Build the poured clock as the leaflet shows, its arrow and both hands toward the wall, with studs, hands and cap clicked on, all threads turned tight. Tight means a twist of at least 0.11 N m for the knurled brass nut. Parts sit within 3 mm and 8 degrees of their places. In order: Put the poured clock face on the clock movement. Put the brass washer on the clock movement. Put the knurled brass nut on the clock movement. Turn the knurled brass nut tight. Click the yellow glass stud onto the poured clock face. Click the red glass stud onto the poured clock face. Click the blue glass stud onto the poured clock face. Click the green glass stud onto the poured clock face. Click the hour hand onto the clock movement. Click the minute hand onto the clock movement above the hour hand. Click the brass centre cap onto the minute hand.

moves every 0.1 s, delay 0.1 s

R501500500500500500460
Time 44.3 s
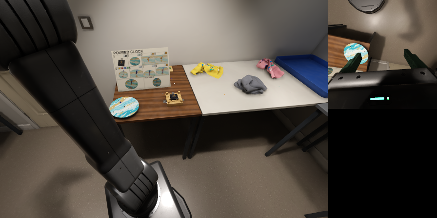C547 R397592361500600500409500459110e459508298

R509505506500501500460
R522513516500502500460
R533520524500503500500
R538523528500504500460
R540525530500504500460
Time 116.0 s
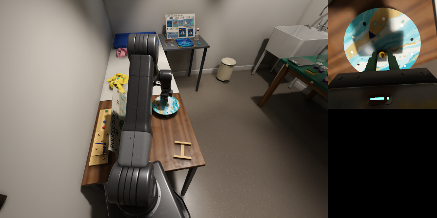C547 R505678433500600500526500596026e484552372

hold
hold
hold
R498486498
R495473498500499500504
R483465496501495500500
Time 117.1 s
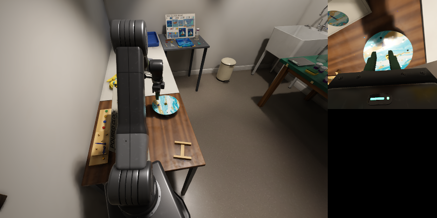C547 R487656430499600501509500600030e473536359

R455467490500487502500
R455467490499487502500
R455467490499488502500
R455467491500488502500
R455468490500487501500
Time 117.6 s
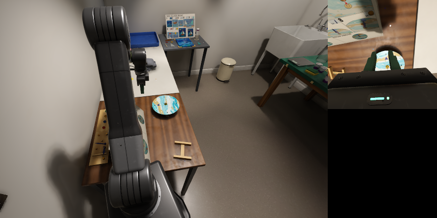C547 R463639425495600499486500599030e464527347

R455469490499487501500
R454471490499488502500
R452473490499487502500
R450477489499487502500
R449484489499487502500
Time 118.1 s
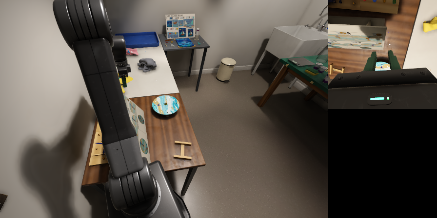C547 R438623420494600497463500593030e455524339

R449496489500487502500
R450508489499486502500
R457525491499485501500
R467538493500485501500
R476547494500486501500
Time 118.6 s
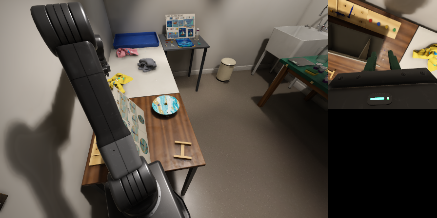C547 R413628415493600494440501580030e444529341

R482550495500487501500
R487553496500487501500
R490554497500487501500
R491553497500488500500
R490553497500489500500
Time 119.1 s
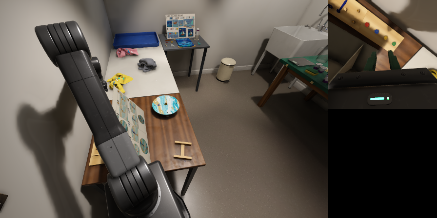C547 R404656413494599492422500563030e433542351

R488552497501491500500
R488550497501492500500
R492542498
R498531499500498501500
R500516499
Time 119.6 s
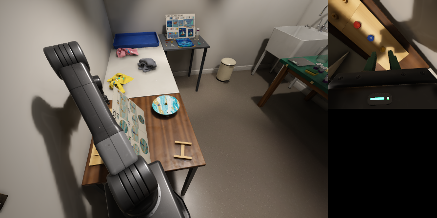C547 R399682412496599491414501552030e425557358

hold
hold
R501499500
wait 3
R502499500
hold
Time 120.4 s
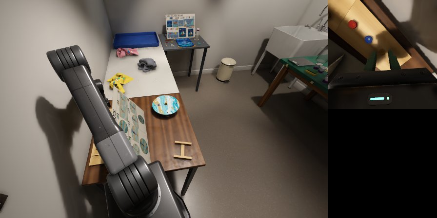C547 R399685412495599491414500551030e425558359

hold
hold
R500503499
R500506499
R500507499
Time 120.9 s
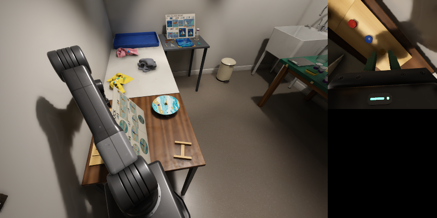C547 R399686413495599491414500551030e424559360

R500505499
R501504499
R501502500
R501501500
hold
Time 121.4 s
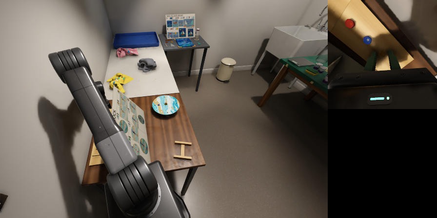C547 R399688413495599491414500551030e424560360

R501499499500500500470
hold
hold
hold
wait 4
R501486499
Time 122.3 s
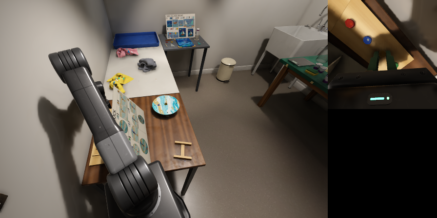C547 R399688413495599491414500551018e424560360

R502472500
R505458500
R509451500
R511446499
R512446498
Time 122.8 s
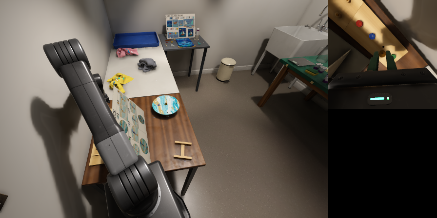C547 R402670413495599491414500551018e431546353

R511446497
R511446496
R513446495
R516446494
R520448495500499500500
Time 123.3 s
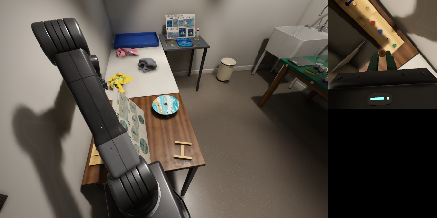C547 R408641411495599491414500551018e441531342

R526452496
R535461498500498500500
R544471499499497499500
R551486501499495499500
R554500502500494500500
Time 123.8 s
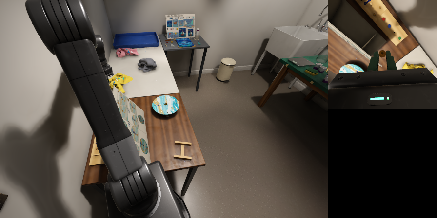C547 R425620410495599491412500548018e453522335

R554511502500492500500
R552517502500491500500
R550523501500490499500
R549527501501489499500
R547529501501488499500
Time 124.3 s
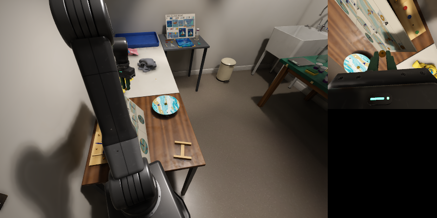C547 R453629411497599490406500533018e463522339

R546530501500488500500
R546531501500489500500
R546531500500489499500
R545531500501488499500
R545531500501488500500
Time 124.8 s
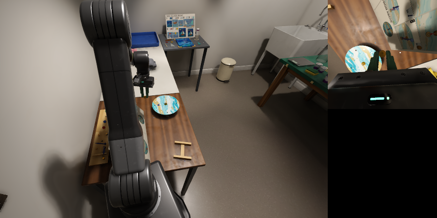C547 R478645412499599489401500512018e471528349

R546531500500489500500
R545530501500489499500
R544530501500488499500
R541529501501489500500
R530526500501492500500
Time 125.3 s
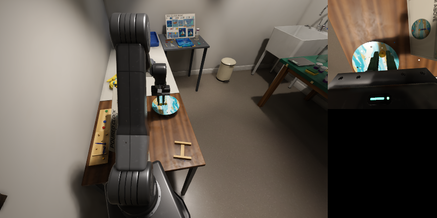C547 R502663413501599489400500490018e483537360

R517521499500496499500
R506512499500498499500
hold
hold
hold
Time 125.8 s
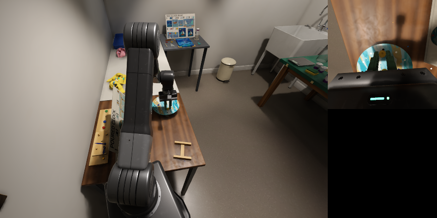C547 R509670413502599489401500484018e486541364

hold
hold
R499499498
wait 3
R498500499
R497502499
R498506499
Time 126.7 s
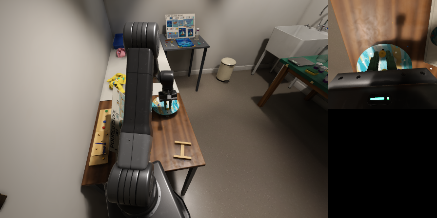C547 R508670413502599489401500484018e485541364

R499510499
R499513499
R499513499
R500509499
R500504499
